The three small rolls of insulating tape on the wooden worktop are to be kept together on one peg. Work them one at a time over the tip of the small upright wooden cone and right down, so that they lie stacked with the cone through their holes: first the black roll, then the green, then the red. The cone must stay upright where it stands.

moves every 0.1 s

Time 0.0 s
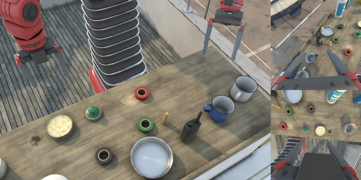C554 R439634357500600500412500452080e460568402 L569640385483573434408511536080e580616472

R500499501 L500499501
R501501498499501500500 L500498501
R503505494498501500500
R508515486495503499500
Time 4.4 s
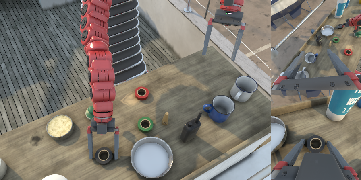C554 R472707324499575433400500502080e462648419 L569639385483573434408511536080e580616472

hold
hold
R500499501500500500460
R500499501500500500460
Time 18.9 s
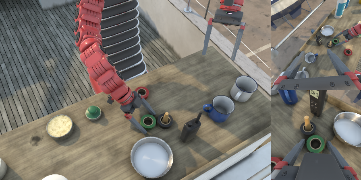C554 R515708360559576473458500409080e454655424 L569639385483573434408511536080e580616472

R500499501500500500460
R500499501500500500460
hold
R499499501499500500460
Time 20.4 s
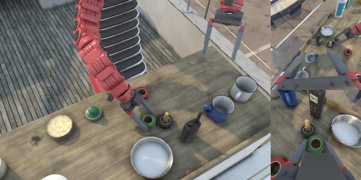C554 R515702360558576471456500410060e453653424 L569639385483573434408511536080e580616472

R502457500500511499500
R503460499500515499500
R507465499500517499500e503485502
R509470499500517500500
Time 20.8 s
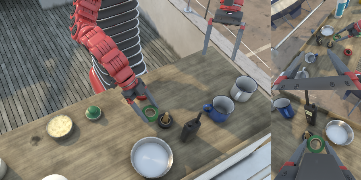C554 R516690359553576463443500418060e452648425 L569639385483573434408511536080e580616472

R512476499500516500500
R515480500500516500500
R518485502500515500500
R520489502500515500500
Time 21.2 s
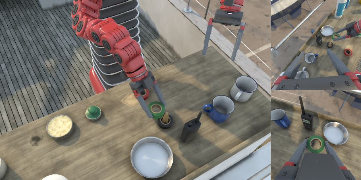C554 R522682359544576452426500432060e457645426 L569639385483573434408511536080e580616472

R522493503499514500500
R523497503499513500500
R521503503499512500500
R517507502500509500500
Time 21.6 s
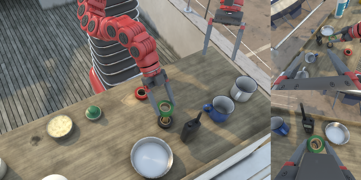C554 R530682360536576446417500445060e468645428 L569639385483573434408511536080e580616472

R511508502500506500500
R505507501
hold
hold
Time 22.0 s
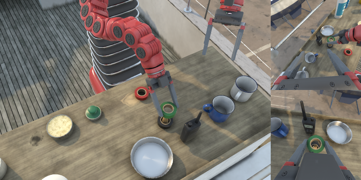C554 R532685360534576444415500448060e472646429 L569639385483573434408511536080e580616472

hold
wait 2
R499504502
R499509502
R499519502
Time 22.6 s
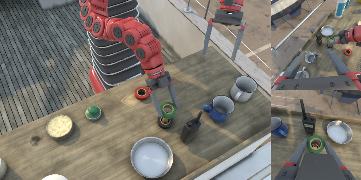C554 R532686360534576444415500448060e472647429 L569639385483573434408511536080e580616472

R499526502
R499531502
R500529502500500500500
R499524501
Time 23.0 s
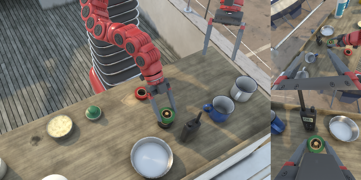C554 R532695360534576445415500448060e472652432 L569639385483573434408511536080e580616472

R499518501
R500512500
R500509501
hold
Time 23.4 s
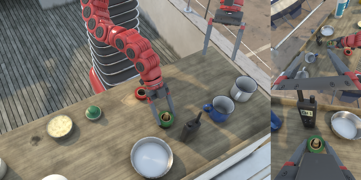C554 R532702360534576445415500448060e473654433 L569639385483573434408511536080e580616472

R499501501500500500519
hold
hold
hold
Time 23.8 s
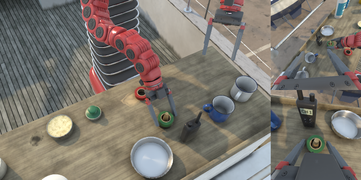C554 R532703360534576445415500448079e473655433 L569639385483573434408511536080e580616472

hold
hold
R498493503
R496486506
R492475513
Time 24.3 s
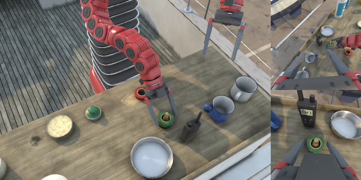C554 R531702361533576445415500448079e472654433 L569639385483573434408511536080e580616472

R489466520501500500500e482487500
R482464529
R476468537503501501500
R470480546504501502500
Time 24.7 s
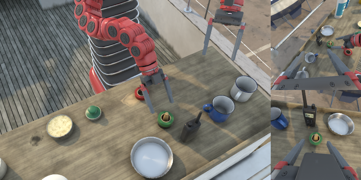C554 R527691368533576445415500448079e463650435 L569639385483573434408511536080e580616472

R467489550504501502500
R466501551504500503500
R467508549505500502500
R472513542504500502500
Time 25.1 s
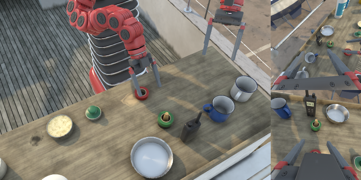C554 R516688385531579448414500449079e453652445 L569639385483573434408511536080e580616472

R476518536504501502500
R483519525
R488519517
R494515509501500500500
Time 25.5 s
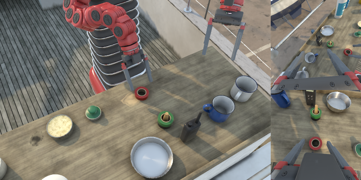C554 R508694397529582450413500450079e447655454 L569639385483573434408511536080e580616472

R496511506
R498506503
hold
hold
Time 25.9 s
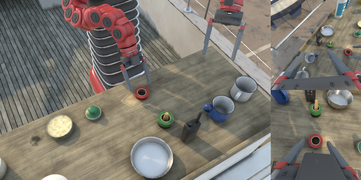C554 R506698398529582451413500450079e445657455 L569639385483573434408511536080e580616472

hold
R501504499e500499494
R502509496
R504518493500500501500
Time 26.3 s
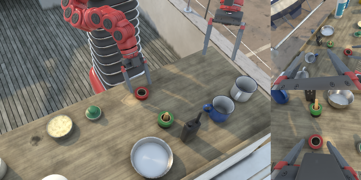C554 R507699398529582451413500450079e445656454 L569639385483573434408511536080e580616472

R505523492501500501500
R505521493
R504514494
R501507498
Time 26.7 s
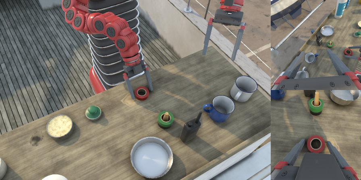C554 R509707395528583452413500450079e447659452 L569639385483573434408511536080e580616472

R500502500
hold
R500499501500500500460
R500499501500500500460
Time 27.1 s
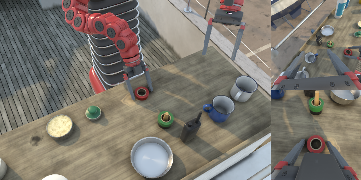C554 R509708394528583452413500450071e447659452 L569639385483573434408511536080e580616472

R500499501500500500460
R500499501500500500460
R499499500500500500490
R499499500500500500490
R499499500500500500490
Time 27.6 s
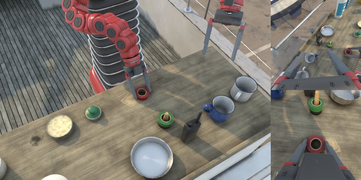C554 R509708394528583452413500450061e447659452 L569639385483573434408511536080e580616472

hold
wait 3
R500492501
R500483501
R502468499
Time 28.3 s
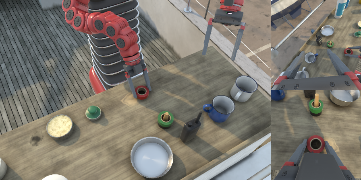C554 R509706394528583452413500450061e447658452 L569639385483573434408511536080e580616472

R504457495
R509451487
R514452479500499500500
R521460469
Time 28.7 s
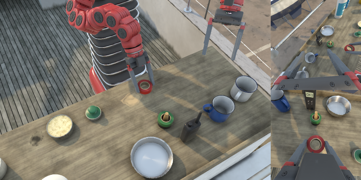C554 R511691391528583452414500450061e452652445 L569639385483573434408511536080e580616472

R526467460499499500500
R532477454
R533486452
R532492454
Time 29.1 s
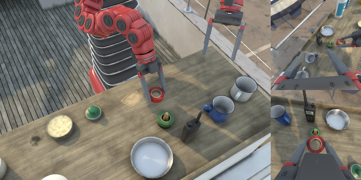C554 R523682373528584453414500448061e464645432 L569639385483573434408511536080e580616472

R528498460499499500500
R522503468
R517505475
R509508485
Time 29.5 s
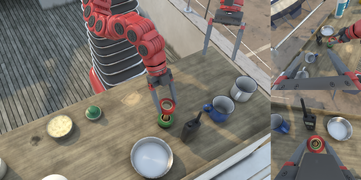C554 R531683362529584453415500448061e475642425 L569639385483573434408511536080e580616472

R504507492
hold
R499501500
hold
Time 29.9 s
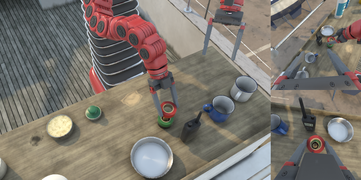C554 R532685360529583453415500448061e477642425 L569639385483573434408511536080e580616472

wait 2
R500502500
R500506500
R499513501
R499519501
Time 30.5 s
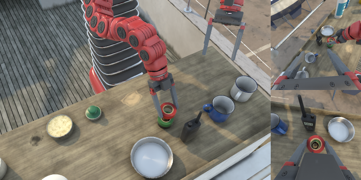C554 R532687360529583453415500448061e477643425 L569639385483573434408511536080e580616472

R499522501499500499500
R499521500
R499517501
R499513501
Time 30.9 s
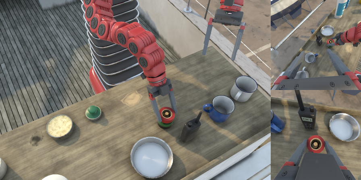C554 R532695360529583452415500448061e477648427 L569639385483573434408511536080e580616472

R500509501500500500500
R499507501
hold
R499502502500500500519
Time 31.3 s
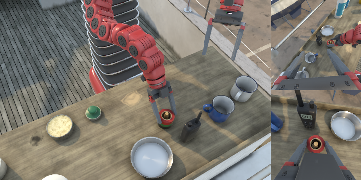C554 R532698360529583452415500448061e477649428 L569639385483573434408511536080e580616472

hold
R499499501
hold
hold
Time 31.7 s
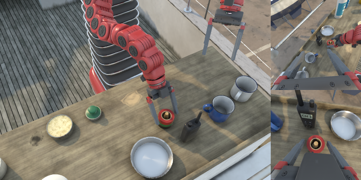C554 R532698360529583452415500448080e477649428 L569639385483573434408511536080e580616472

hold
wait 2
R498493504e498495498
R496486507
R492473514
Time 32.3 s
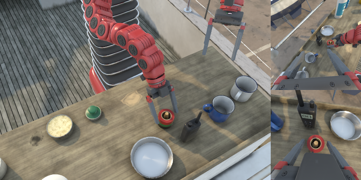C554 R531697361529583452415500448080e475648428 L569639385483573434408511536080e580616472

R488462521
R484455528
R481455532
R481460533501500500500
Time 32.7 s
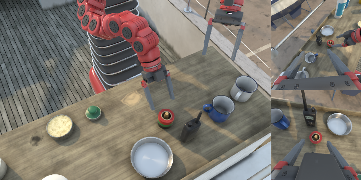C554 R527685368529583452415500448080e468644429 L569639385483573434408511536080e580616472

R482466530e481486502
R485474525e481484500
R487480520e481483498
R491487515e486487498
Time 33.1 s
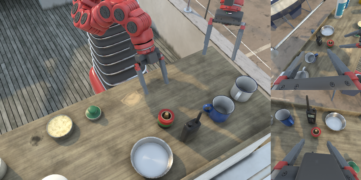C554 R521674378529583452415500448080e460639430 L569639385483573434408511536080e580616472

R494490510e491490497
R497495505e496494497
R499497503
hold
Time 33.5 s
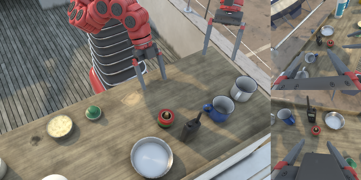C554 R519671381529583452415500448080e458636430 L569639385483573434408511536080e580616472

hold
hold
hold
hold
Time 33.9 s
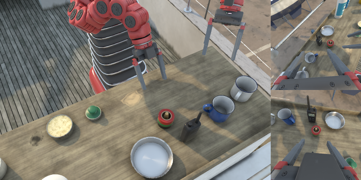C554 R519671382529583453415500448080e458636430 L569639385483573434408511536080e580616472

hold
hold
hold
hold
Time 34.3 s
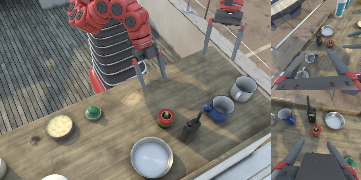C554 R519671382529583453415500448080e458636430 L569639385483573434408511536080e580616472

done
